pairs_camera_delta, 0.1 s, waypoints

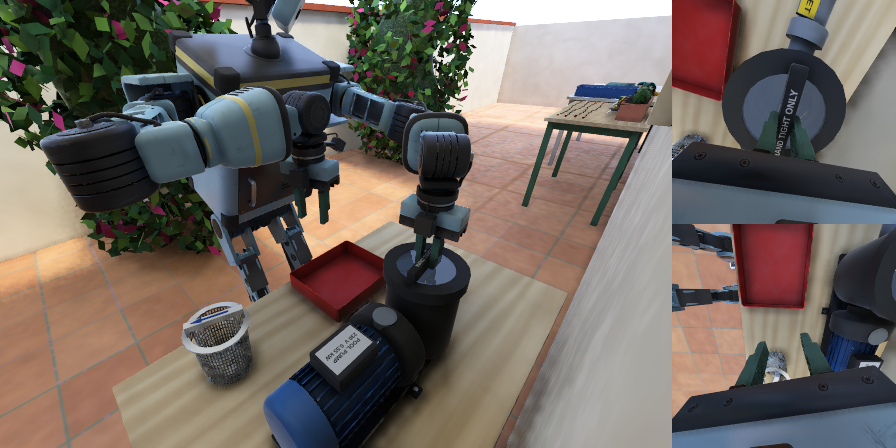R -49 -20 639, 3 86 50, 87 23 -45, 46. L 178 70 589, 3 87 50, 78 30 -55, 18. Base. Camera 592, -3 -86 -50

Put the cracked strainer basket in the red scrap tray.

R: position x=+0 y=-1 z=+1 rotation rx=+0.0 ry=-0.3 rz=-0.3 | L: position x=+0 y=-4 z=-1 rotation rx=-0.2 ry=-2.8 rz=-1.3 grip=-17 | base forward=+0 left=+0 turn_left=+0.0
